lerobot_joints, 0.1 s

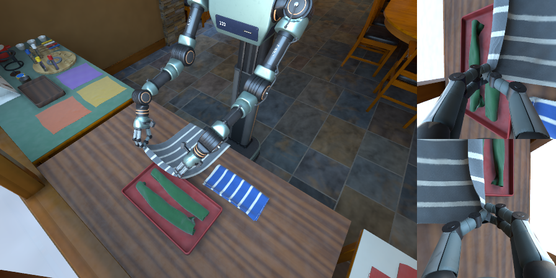R joints 33 -4 52 20 -53 -12, 701 -115 911, 51 34 -79, 84 0 54, 0, tips 0 -4 142, 12 4 144, -12 7 144. L joints 33 -3 52 21 -54 -13, 706 133 915, 51 -34 -79, -84 0 -54, 0, tips 0 2 145, 12 -1 147, -12 -1 146. Torso joints 861. Base. Camera 976 508 1724, -49 -38 -78, -62 79 0
{"right_j1.pos": 32.6, "right_j2.pos": -4.5, "right_j3.pos": 51.7, "right_j4.pos": 19.7, "right_j5.pos": -53.0, "right_j6.pos": -12.2, "right_grip.pos": 0, "right_thumb_x.pos": 0.0, "right_thumb_y.pos": -4.4, "right_thumb_z.pos": 141.9, "right_index_x.pos": 11.5, "right_index_y.pos": 4.1, "right_index_z.pos": 144.2, "right_middle_x.pos": -11.5, "right_middle_y.pos": 6.7, "right_middle_z.pos": 144.5, "left_j1.pos": 33.2, "left_j2.pos": -2.8, "left_j3.pos": 51.9, "left_j4.pos": 21.0, "left_j5.pos": -53.8, "left_j6.pos": -12.9, "left_grip.pos": 0, "left_thumb_x.pos": 0.0, "left_thumb_y.pos": 2.4, "left_thumb_z.pos": 144.7, "left_index_x.pos": 11.5, "left_index_y.pos": -1.3, "left_index_z.pos": 146.7, "left_middle_x.pos": -11.5, "left_middle_y.pos": -0.6, "left_middle_z.pos": 146.1, "t1.pos": 861.1, "forward.pos": 0.0, "left.pos": 0.0, "turn_left.pos": 0.0}

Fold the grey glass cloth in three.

{"right_j1.pos": 32.8, "right_j2.pos": -4.5, "right_j3.pos": 51.6, "right_j4.pos": 19.6, "right_j5.pos": -53.0, "right_j6.pos": -12.2, "right_grip.pos": 0, "right_thumb_x.pos": 0.0, "right_thumb_y.pos": 7.5, "right_thumb_z.pos": 135.2, "right_index_x.pos": 11.5, "right_index_y.pos": -5.2, "right_index_z.pos": 139.2, "right_middle_x.pos": -11.5, "right_middle_y.pos": -4.9, "right_middle_z.pos": 139.2, "left_j1.pos": 33.2, "left_j2.pos": -2.7, "left_j3.pos": 51.9, "left_j4.pos": 21.4, "left_j5.pos": -53.6, "left_j6.pos": -13.1, "left_grip.pos": 0, "left_thumb_x.pos": 0.0, "left_thumb_y.pos": -17.2, "left_thumb_z.pos": 132.5, "left_index_x.pos": 11.5, "left_index_y.pos": 15.4, "left_index_z.pos": 137.5, "left_middle_x.pos": -11.5, "left_middle_y.pos": 14.5, "left_middle_z.pos": 137.9, "t1.pos": 861.2, "forward.pos": 0.0, "left.pos": 0.0, "turn_left.pos": 0.0}
